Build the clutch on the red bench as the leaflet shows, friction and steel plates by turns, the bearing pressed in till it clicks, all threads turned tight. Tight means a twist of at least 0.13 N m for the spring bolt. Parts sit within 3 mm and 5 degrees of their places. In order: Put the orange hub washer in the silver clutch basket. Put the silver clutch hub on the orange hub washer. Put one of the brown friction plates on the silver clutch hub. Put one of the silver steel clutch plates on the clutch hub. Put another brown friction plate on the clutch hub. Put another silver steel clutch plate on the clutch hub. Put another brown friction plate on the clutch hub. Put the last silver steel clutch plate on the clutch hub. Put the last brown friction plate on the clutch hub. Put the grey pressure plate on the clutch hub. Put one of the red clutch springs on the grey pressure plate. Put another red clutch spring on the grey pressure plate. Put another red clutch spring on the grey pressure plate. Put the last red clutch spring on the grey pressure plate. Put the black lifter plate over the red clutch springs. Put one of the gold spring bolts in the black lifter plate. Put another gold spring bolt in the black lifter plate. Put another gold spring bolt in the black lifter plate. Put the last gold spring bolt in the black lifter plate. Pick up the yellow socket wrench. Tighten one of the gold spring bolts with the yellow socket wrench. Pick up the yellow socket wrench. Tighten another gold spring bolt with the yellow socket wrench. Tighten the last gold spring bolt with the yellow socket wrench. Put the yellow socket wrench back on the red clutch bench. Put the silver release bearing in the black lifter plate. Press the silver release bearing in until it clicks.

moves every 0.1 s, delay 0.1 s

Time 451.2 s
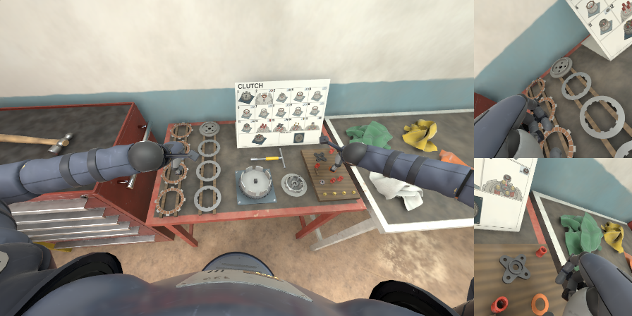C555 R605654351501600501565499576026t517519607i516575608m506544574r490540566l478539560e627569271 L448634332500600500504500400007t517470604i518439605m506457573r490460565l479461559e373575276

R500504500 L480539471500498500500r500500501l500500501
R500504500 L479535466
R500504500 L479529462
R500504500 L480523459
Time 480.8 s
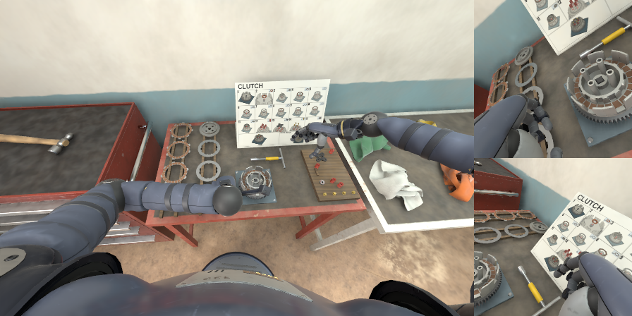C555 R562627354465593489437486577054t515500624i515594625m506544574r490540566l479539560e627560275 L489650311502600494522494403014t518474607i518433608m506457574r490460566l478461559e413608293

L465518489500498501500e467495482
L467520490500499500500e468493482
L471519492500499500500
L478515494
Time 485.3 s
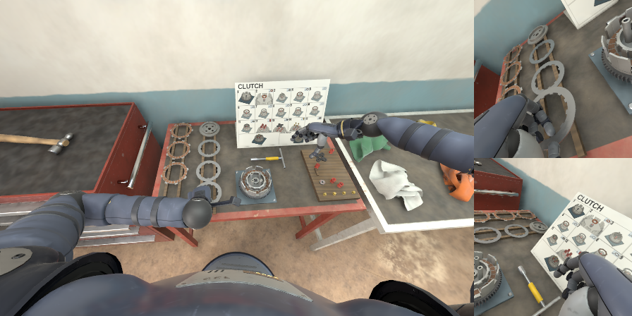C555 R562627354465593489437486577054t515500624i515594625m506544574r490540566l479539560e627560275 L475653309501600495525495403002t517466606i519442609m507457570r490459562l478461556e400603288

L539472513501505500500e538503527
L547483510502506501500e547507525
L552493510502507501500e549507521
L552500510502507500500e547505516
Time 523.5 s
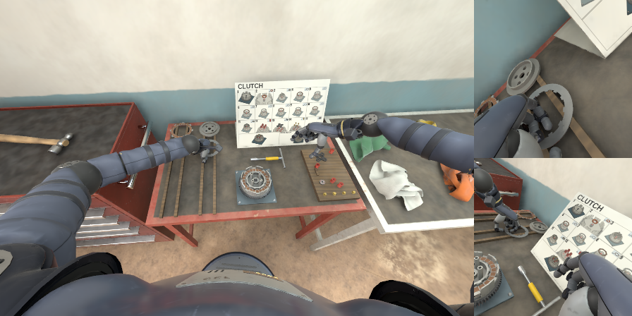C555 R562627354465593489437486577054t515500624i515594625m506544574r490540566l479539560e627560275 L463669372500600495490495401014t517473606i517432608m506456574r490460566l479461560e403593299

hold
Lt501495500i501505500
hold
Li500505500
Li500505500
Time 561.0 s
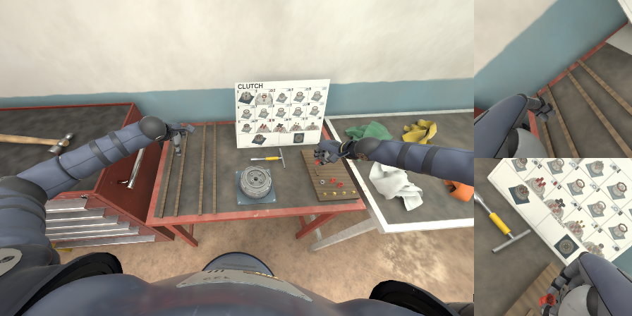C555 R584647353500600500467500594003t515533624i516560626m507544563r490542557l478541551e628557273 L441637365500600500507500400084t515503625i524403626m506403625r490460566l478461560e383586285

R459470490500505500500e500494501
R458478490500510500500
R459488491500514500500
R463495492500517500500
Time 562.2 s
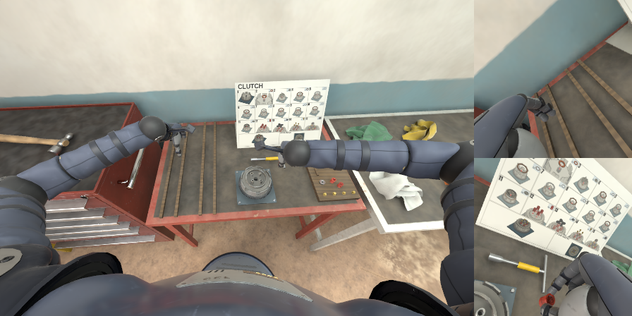C555 R539638342499600500534501594004t515534624i516560626m507545562r490543556l478541551e606569296 L441637365500600500507500400084t515503625i524403626m506403625r490460566l478461560e383586285

R469501492500519499500e461512523
R469500493500518499500e460513520
R469500493500517500500e460514516
R471502493500514500500e463514512
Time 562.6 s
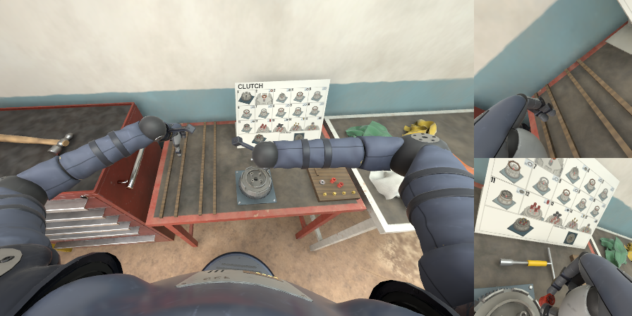C555 R526638339500600500558500581004t515534624i516560626m507545562r490543556l478541551e589575305 L441637365500600500507500400084t515503625i524403626m506403625r490460566l478461560e383586285

R473503493500510500500e467511509
R476505494
R480504495500501500500
R488502497
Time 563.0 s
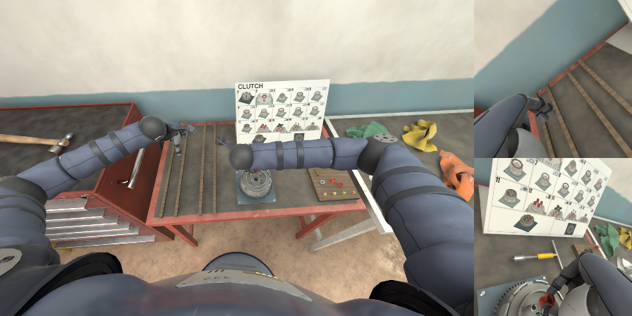C555 R515640337500600500565500576004t515534624i516560626m507545562r490543556l478541551e578579308 L441637365500600500507500400084t515503625i524403626m506403625r490460566l478461560e383586285

hold
R500500500
hold
R500501500
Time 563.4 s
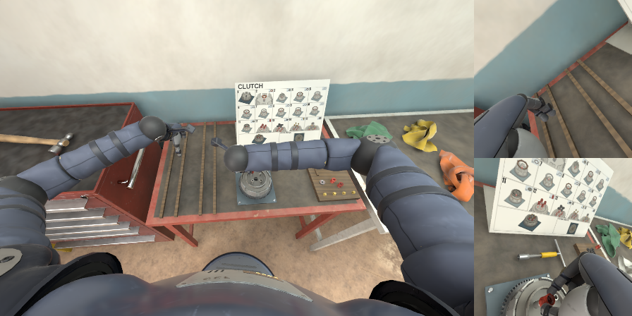C555 R514640336500600500565500576004t515534624i516560626m507545562r490543556l478541551e576579308 L441637365500600500507500400084t515503625i524403626m506403625r490460566l478461560e383586285

R501503500t502512497
R501506500500500501500
R501506500
R501506500
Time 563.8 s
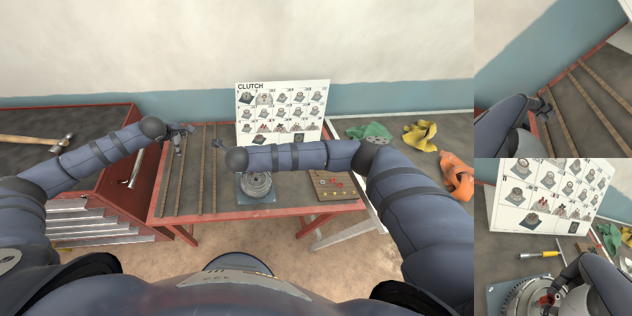C555 R514642336499600500565501576004t515533624i516560626m507545562r490543556l478541551e577580307 L441637365500600500507500400084t515503625i524403626m506403625r490460566l478461560e383586285

R500507500
R500509500
R500509500
R500508500
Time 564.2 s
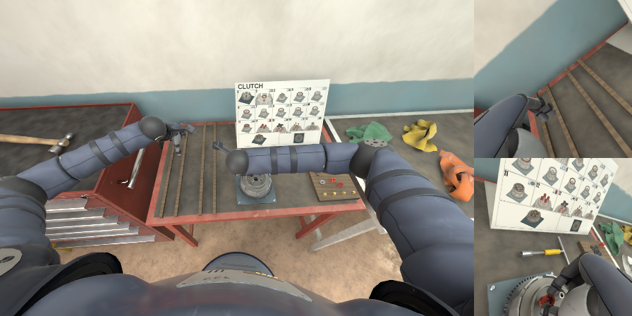C555 R514646337499600500565501576004t515534624i516560626m507545562r490543556l478541551e577582307 L441637365500600500507500400084t515503625i524403626m506403625r490460566l478461560e383586285

R500505500
hold
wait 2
Rt501506498i501494498
Rt500499500i500499500
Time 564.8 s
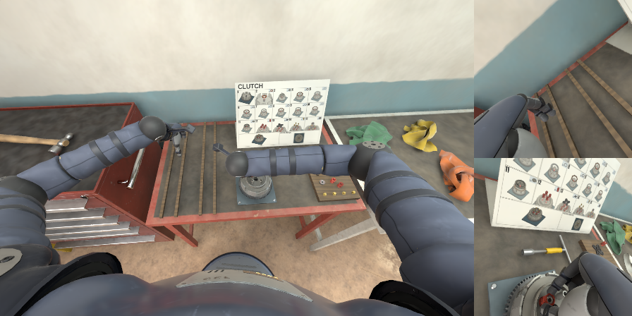C555 R514647337499600500565501576004t515533624i516560626m507545562r490543556l478541551e576583306 L441637365500600500507500400084t515503625i524403626m506403625r490460566l478461560e383586285

Rt500498500i500501500
Rt500498500i500503500
Rt500497500i499504500
Rt500495500i499506500m500500502r500499502l500499501
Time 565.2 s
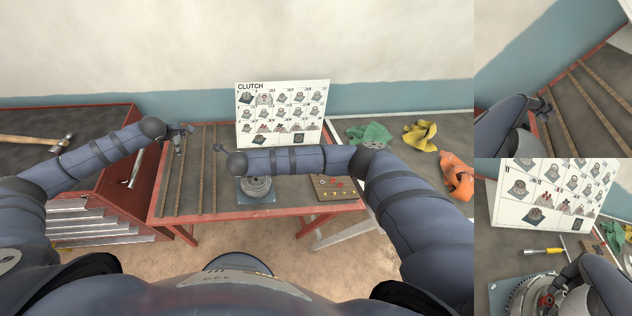C555 R514647337499600500565501576009t515530625i515563626m507545562r490543556l478541551e576583306 L441637365500600500507500400084t515503625i524403626m506403625r490460566l478461560e383586285

Rm500497504r500498505l501497503
Rm500500505r500499504l500498505
Rm500498505r500498506
Rm499500507r500499505l500500502
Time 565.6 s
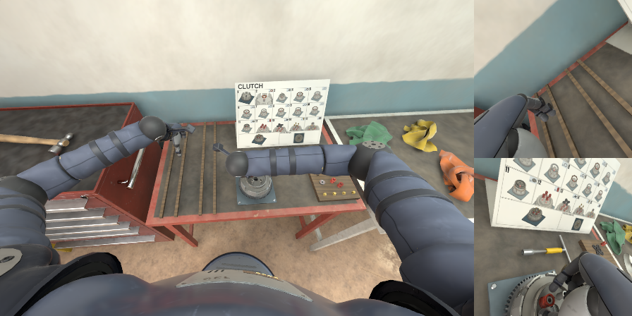C555 R514647337499600500565501576014t515526625i515568626m507544568r490541561l478539555e576583306 L441637365500600500507500400084t515503625i524403626m506403625r490460566l478461560e383586285

Rr500499504l501500502
Rm500501504r500500502
R503494499l501500502
R507484499r500500501l500500502
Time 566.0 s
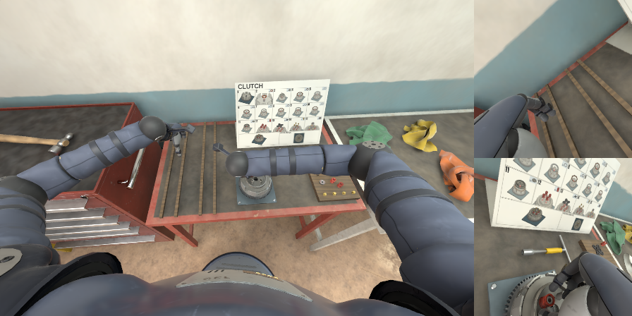C555 R515646336499600500565501576014t515526625i515568626m507543573r490540565l479539558e577582306 L441637365500600500507500400084t515503625i524403626m506403625r490460566l478461560e383586285

R519481500500498500500m500500501e521484500
R537488501500496500500
R550496501500495500500l500500501
R555500500500495500500
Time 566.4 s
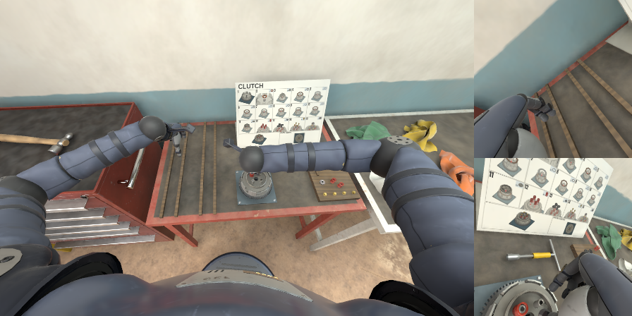C555 R529641337499600500561501579014t515526625i515568626m507543574r490540566l479539559e592576303 L441637365500600500507500400084t515503625i524403626m506403625r490460566l478461560e383586285

R555500501500495500500e549485475
R554500501500495500500e547482472
R553500501500495499500e544483469
R554500500500495499500e541485465
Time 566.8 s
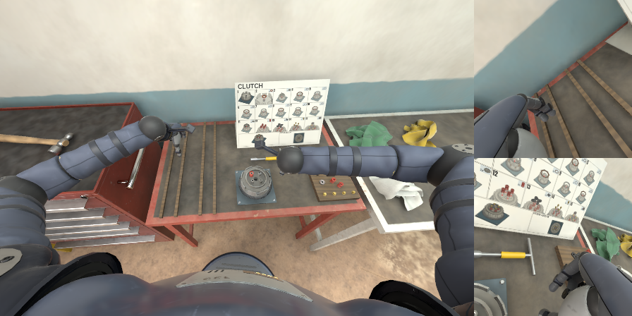C555 R552641337499600500555500583014t515526625i515568626m507543574r490540566l479539560e612570291 L441637365500600500507500400084t515503625i524403626m506403625r490460566l478461560e383586285

R554500500500494500500e539485461
R554500500500494500500e535486459
R554501501500495500500e530487459
R554503501500496500500e525488461
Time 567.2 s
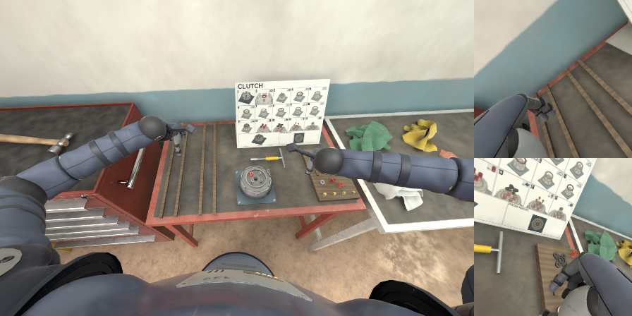C555 R575641338500600500548500588014t515526625i515568626m507543574r490540566l479539560e626564274 L441637365500600500507500400084t515503625i524403626m506403625r490460566l478461560e383586285

R552506501500496500500e520490464
R548509500500497500500e515493469
R545512500500498500500
R542516500
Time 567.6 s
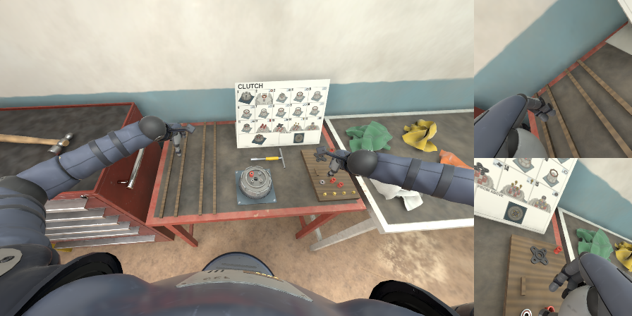C555 R596645338499600500544501590014t515526625i515568626m507543574r490540566l479539560e633561261 L441637365500600500507500400084t515503625i524403626m506403625r490460566l478461560e383586285

R535517501
R527515501
R517509500
R507504499
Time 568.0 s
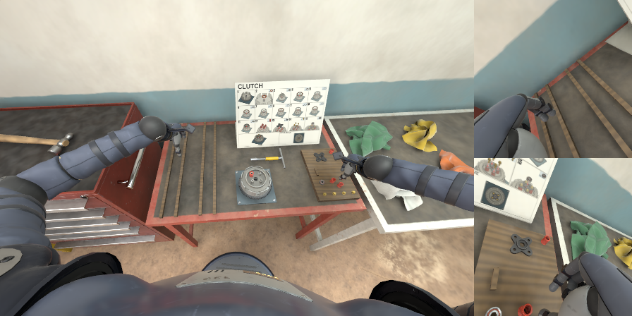C555 R608651338499600500544501590014t515526625i515568626m507543574r490540566l479539560e635561257 L441637365500600500507500400084t515503625i524403626m506403625r490460566l478461560e383586285

hold
hold
hold
R491504498
R482509496500499499500
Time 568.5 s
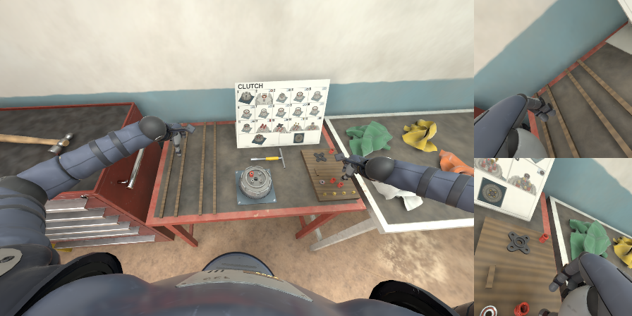C555 R608651338500600500544500590014t515526625i515568626m507543574r490540566l479539560e635562257 L441637365500600500507500400084t515503625i524403626m506403625r490460566l478461560e383586285

R483512496
R489513497
R495513498
R498512499
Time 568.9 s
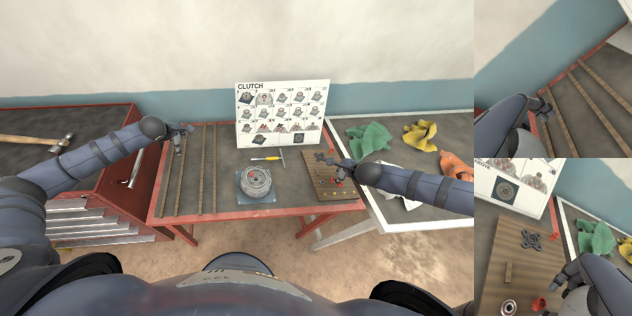C555 R602656336500600500543500590014t515526625i515568626m507543574r490540566l479539560e633565260 L441637365500600500507500400084t515503625i524403626m506403625r490460566l478461560e383586285

R500507500e498501505
hold
hold
hold
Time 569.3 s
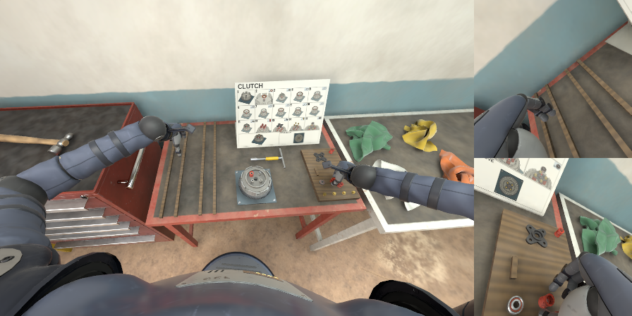C555 R602659336500600500543500590014t515526625i515568626m507543574r490540566l479539560e633565261 L441637365500600500507500400084t515503625i524403626m506403625r490460566l478461560e383586285

Rt500505500i501494500
Rt500506500i501493500
Rt500506500i501493500
Rt500505500i500493500
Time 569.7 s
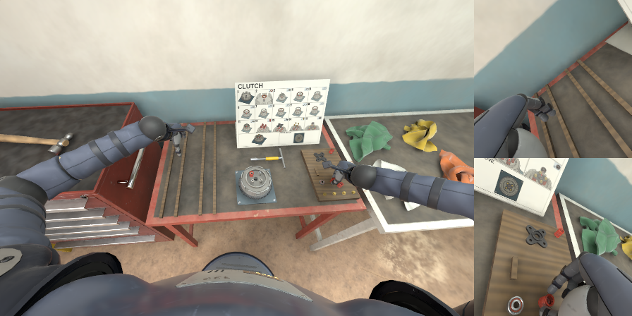C555 R601659336500600500543500590006t515531625i516562626m507543574r490540566l479539560e632565261 L441637365500600500507500400084t515503625i524403626m506403625r490460566l478461560e383586285

Rt500505500i501493500
Rt500504499i500495498
Rt501508497i502492496m500500498r500500498l500501498
Rt501513495i502488495m500500497r500500497l501500497
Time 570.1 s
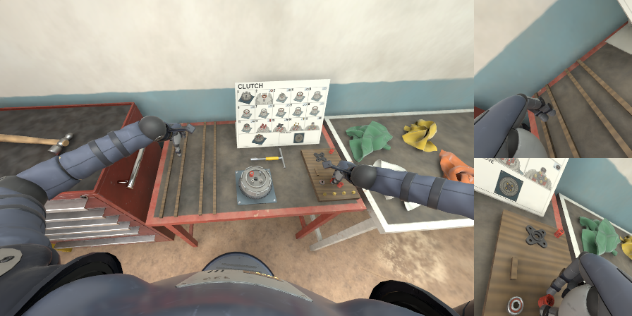C555 R602659336500600500543500590004t515532625i516559626m507543574r490540566l478539559e633565261 L441637365500600500507500400084t515503625i524403626m506403625r490460566l478461560e383586285

Ri502489496m500500497r500500497l501501497
Rm500500497r500500497l501501497
Ri502488496m500500497r500500497
Rt501511497m500500497r500500497l500500498
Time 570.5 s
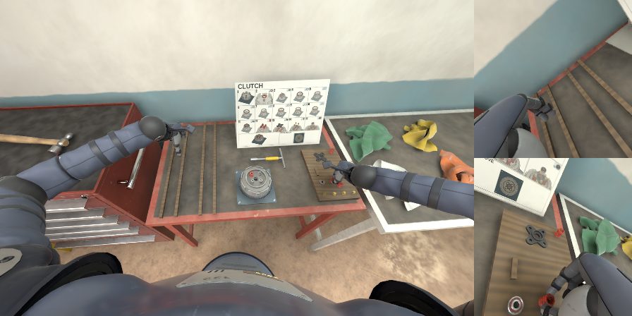C555 R602659336500600500543500590003t515533624i516559625m507544570r490540561l479540555e633565261 L441637365500600500507500400084t515503625i524403626m506403625r490460566l478461560e383586285

Rm500500497r500500497l500500498
R500499500
R500493500m500500497r500501497l500501498
R500487500
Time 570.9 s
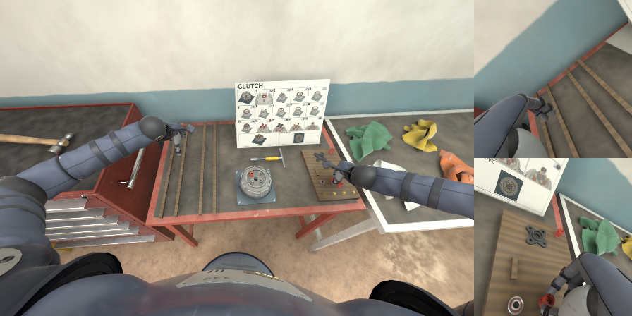C555 R601658336500600500543500590004t515533624i516559625m507544566r490541558l479540553e633565261 L441637365500600500507500400084t515503625i524403626m506403625r490460566l478461560e383586285

R498484499m500500497l500501498
R495482499m500501498r499501499
R485478499
R473475498
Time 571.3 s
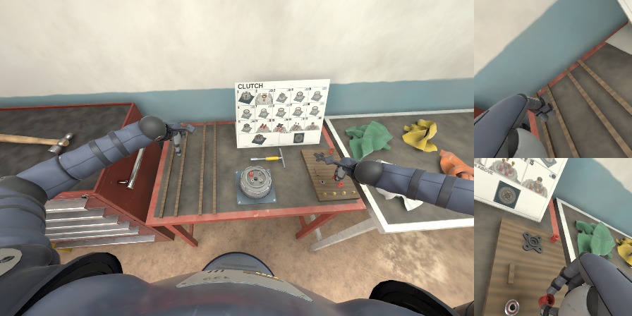C555 R599650336500600500543500590004t515533624i516559625m507545564r490542557l478541551e634562259 L441637365500600500507500400084t515503625i524403626m506403625r490460566l478461560e383586285

R463472497500501500500m500501499r500501499
R456472496e493495520
R450479495500503500500
R447487495500505500500
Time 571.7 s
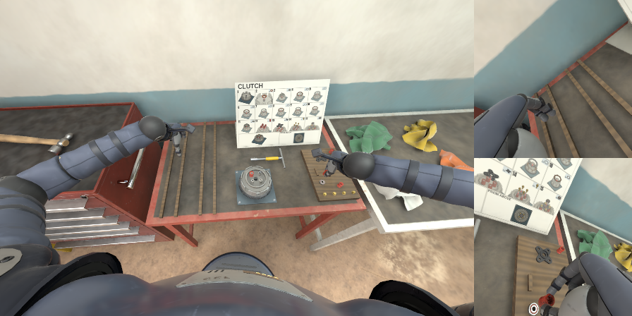C555 R581639334500600500545499589004t515533624i516559625m507545563r490543556l478541551e631561268 L441637365500600500507500400084t515503625i524403626m506403625r490460566l478461560e383586285

R446495495499506500500 L500500500
R445499496499506500500e468514545
R444501495500506500500e462516545
R445501495500507500500e457516543
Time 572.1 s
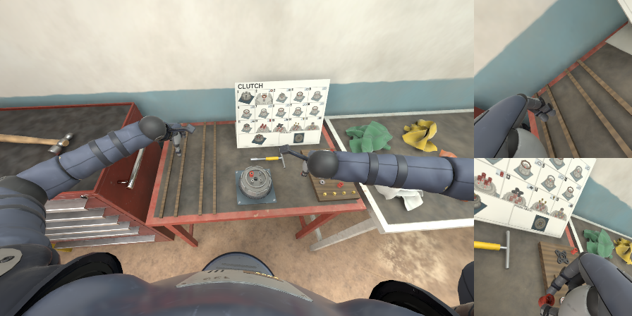C555 R557638332500600500553500585004t515533624i516559625m507546563r490543556l478541551e618568286 L441637365500600500507500400084t515503625i524403626m506403625r490460566l478461560e383586285

R445501495500507500500e453518539
R445501495500506500500t502512497r500501500e450519534
R446502494500506500500e449518529
R449501495500506500500e449516524
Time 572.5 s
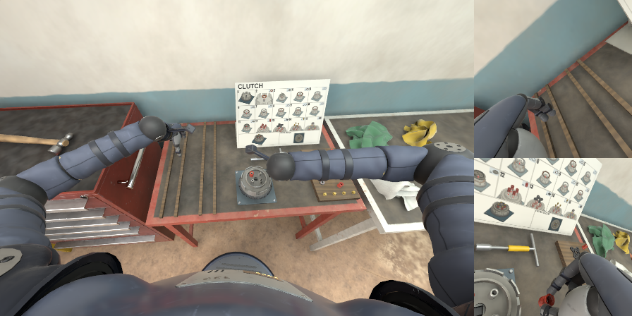C555 R534638330500600500561500579004t515533624i516559625m507546563r490543556l478541551e597575300 L441637365500600500507500400084t515503625i524403626m506403625r490460566l478461560e383586285

R457502496499505500500e456510519
R466503497e463499516
R474504498500501500500e470490514
R480504498e476489511
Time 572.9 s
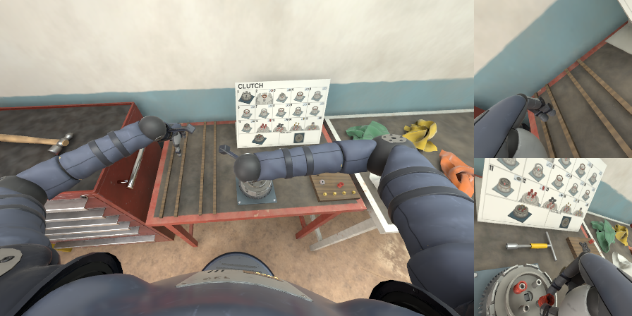C555 R518640328501600500565500576004t515533624i516559625m507546563r490543556l478541551e580576308 L441637365500600500507500400084t515503625i524403626m506403625r490460566l478461560e383586285

R488503498e486492507
Re496498502
hold
hold
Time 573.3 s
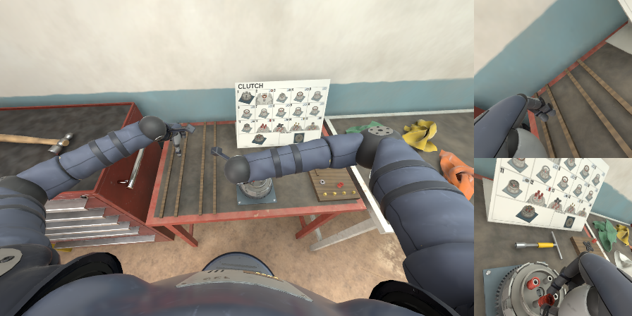C555 R515640328500600500565500576004t515533624i516559625m507546563r490543556l478541551e576574309 L441637365500600500507500400084t515503625i524403626m506403625r490460566l478461560e383586285

hold
hold
R499502501500500499500
R499505502500500498500
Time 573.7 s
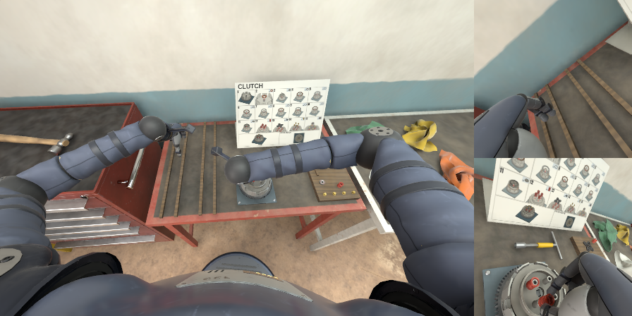C555 R515641328501600500565500576004t515533624i516559625m507546563r490543556l478541551e576575309 L441637365500600500507500400084t515503625i524403626m506403625r490460566l478461560e383586285

R500506501
R500506500
R500507500
R500509500
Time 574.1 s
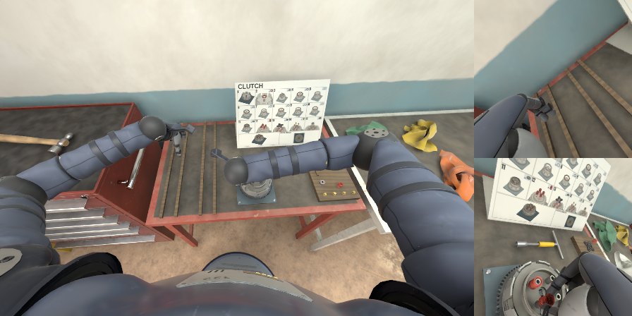C555 R515644329502600500565499576004t515533624i516559625m507546563r490543556l478541551e575576309 L441637365500600500507500400084t515503625i524403626m506403625r490460566l478461560e383586285

R500509500
R500508500
hold
hold
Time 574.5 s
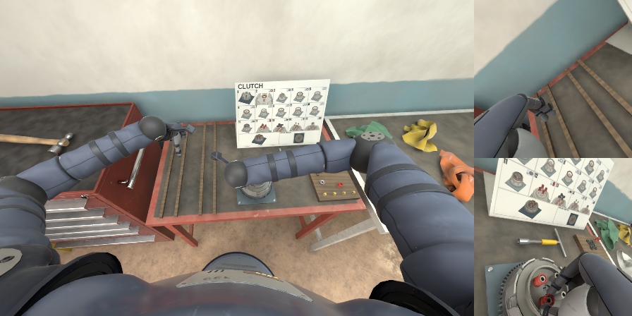C555 R515646329502600500565499576004t515533624i516559625m507546563r490543556l478541551e575578309 L441637365500600500507500400084t515503625i524403626m506403625r490460566l478461560e383586285

R501501500
hold
Rt501509497i501492497
Rt500503499i500497499
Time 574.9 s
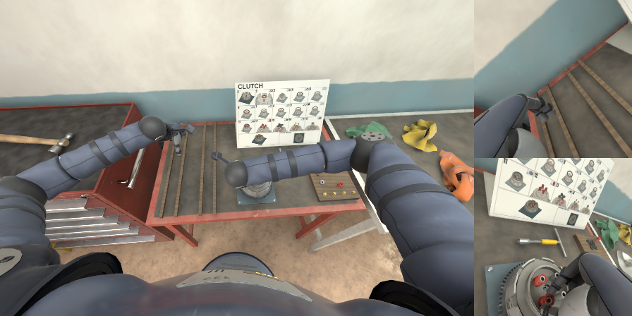C555 R515647329502600500565499576004t515533624i516559625m507546563r490543556l478541551e575578309 L441637365500600500507500400084t515503625i524403626m506403625r490460566l478461560e383586285

Rt500499500i500501500
R500501500t500498500i500502500
Rt500496500i500503500
Rt500495500i500504500
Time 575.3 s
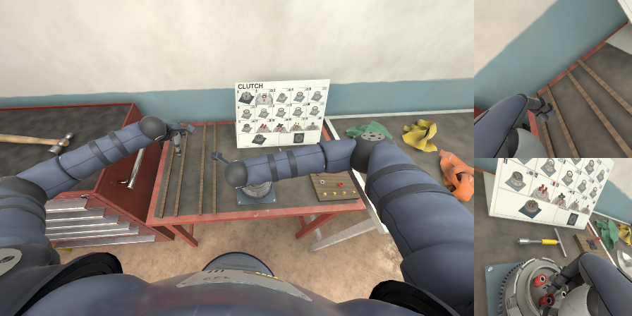C555 R515647329502600500565499576007t515531624i516562625m507545563r490543556l478541551e575578309 L441637365500600500507500400084t515503625i524403626m506403625r490460566l478461560e383586285

Rt500493500i500505500m500498504r500498503l500500503
Rt500495500i499504500m500497505r500499503l500499503
Rt500498500m499499508r500498506l501498506
Rm499500506r500500504l500499503
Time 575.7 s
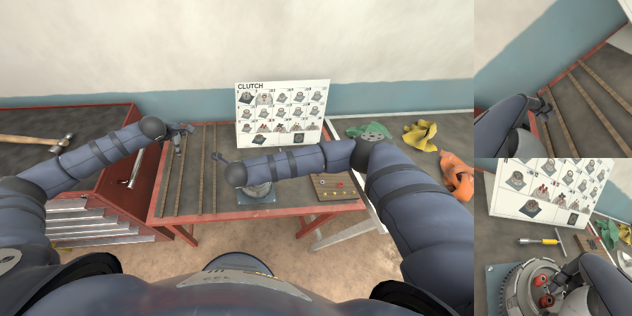C555 R515647329502600500565499576015t515525624i515567626m507543568r490542560l478540555e575578309 L441637365500600500507500400084t515503625i524403626m506403625r490460566l478461560e383586285

Rt500501500r500500504l500500503
Rm500500502r500500502l500500502
R501498500m500500502r500500502
R505489501m500500502
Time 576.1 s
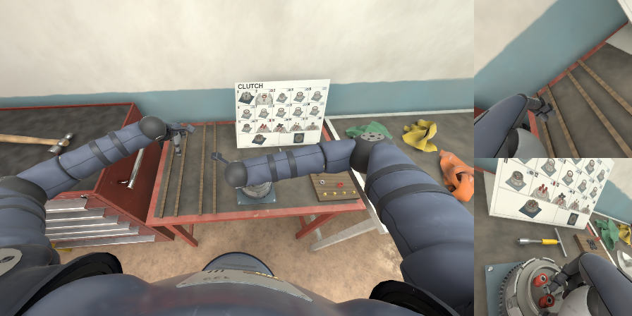C555 R515647329502600500565499576014t515526624i515568626m506543572r490541564l478540558e575578309 L441637365500600500507500400084t515503625i524403626m506403625r490460566l478461560e383586285

R512480501r500499501l500500501e512484502
R529484502m500501501r500499501
R545493504r500499501
R554498505
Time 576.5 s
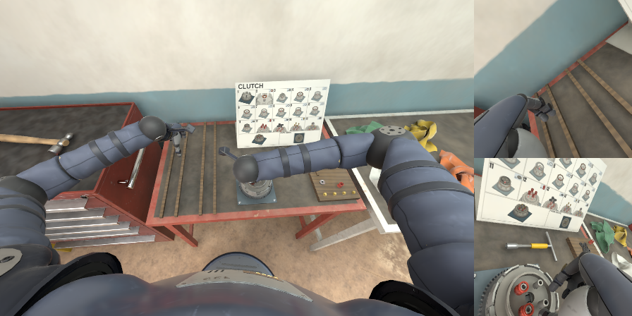C555 R527641330502600500565499576014t515526624i515568626m506543574r490540565l478540559e587572307 L441637365500600500507500400084t515503625i524403626m506403625r490460566l478461560e383586285

R556499506m500500501r500500501l501499501e549485479
R555500506500500501500e547485475
R554500506e545485472
R554501505e542487469
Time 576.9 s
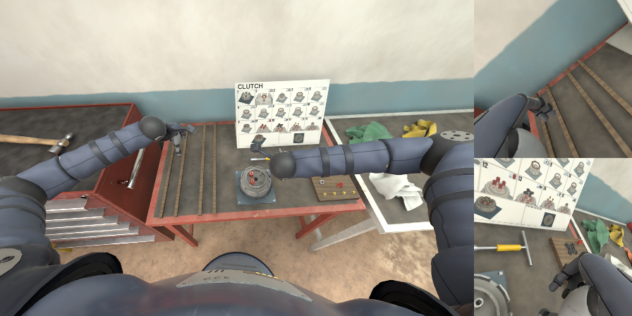C555 R550641332501600500565500576014t515526624i515568626m506543574r490540566l479539560e607566296 L441637365500600500507500400084t515503625i524403626m506403625r490460566l478461560e383586285

R555500505e539488466
R555500505e536488464
R555500505e532487464
R554501505e528489464
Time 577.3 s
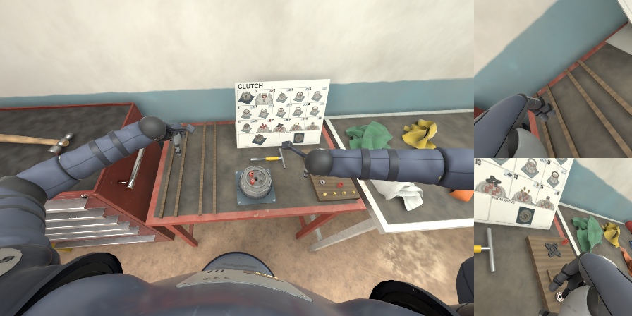C555 R573641335501600500565500576014t515526624i515568626m506543574r490540566l479539560e622561281 L441637365500600500507500400084t515503625i524403626m506403625r490460566l478461560e383586285

R553503505501500501500e523492465
R551507505
R547511505
R544515505
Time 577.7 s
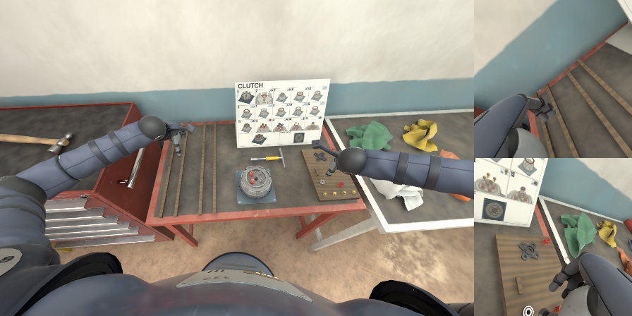C555 R595643337500600500565500576014t515526624i515568626m506543574r490540566l479539560e631558268 L441637365500600500507500400084t515503625i524403626m506403625r490460566l478461560e383586285

R540517504
R532516503
R523512502
R512506501
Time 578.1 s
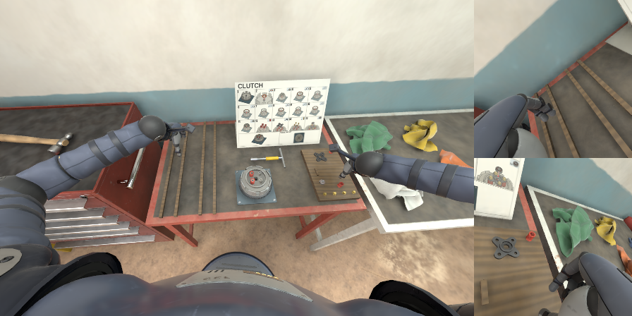C555 R609650339500600500565500576014t515526624i515568626m506543574r490540566l479539560e633559263 L441637365500600500507500400084t515503625i524403626m506403625r490460566l478461560e383586285

hold
R500500500
hold
R499500498e499496503
R497500492e501496498
